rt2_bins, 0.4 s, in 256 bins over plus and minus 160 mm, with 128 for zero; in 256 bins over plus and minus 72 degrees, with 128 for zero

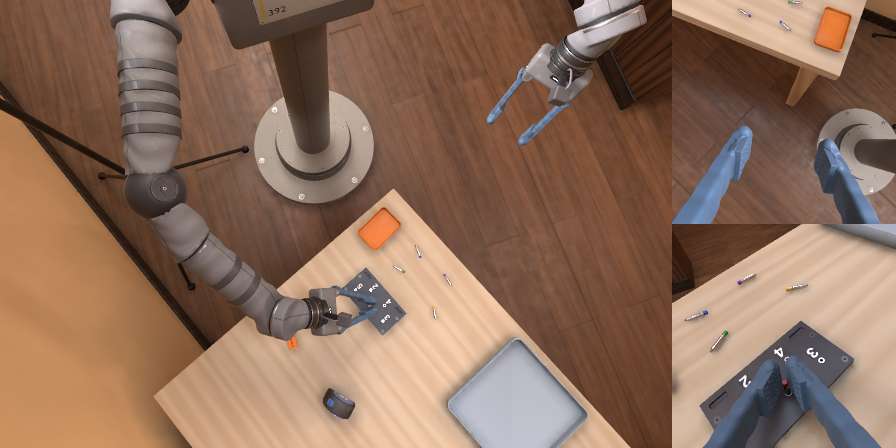R 702 -46 42, 19 76 -62, 97 -25 0, 5. L 441 328 246, 24 -34 -91, -82 -57 0, 60. Camera 637 -111 1053, -14 5 -99, 32 95 0

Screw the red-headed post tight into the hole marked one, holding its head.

0 129 129 128 128 128 88 255 128 128 128 128 128 128 132
